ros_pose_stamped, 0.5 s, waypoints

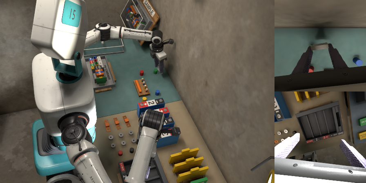R 289 -330 267, 0 0 -100, -42 -91 0, 128. L 627 324 74, 19 3 -98, 13 -99 0, 49. Base. Camera 58 -750 1187, 25 62 -75, 95 -31 6
right_pose: {position: {x: 0.2893, y: -0.3300, z: 0.2671}, orientation: {x: 0.976, y: -0.216, z: -0.001, w: 0.000}}
right_gripper: {position: 0.1280}
left_pose: {position: {x: 0.6269, y: 0.3242, z: 0.0743}, orientation: {x: -0.993, y: -0.065, z: -0.094, w: 0.008}}
left_gripper: {position: 0.0489}
base: {forward: 0.0000, left: 0.0000, turn_left: 0.000}

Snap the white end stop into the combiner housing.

left_pose: {position: {x: 0.4988, y: 0.3268, z: 0.0928}, orientation: {x: -0.939, y: -0.332, z: -0.084, w: 0.031}}
left_gripper: {position: 0.0408}
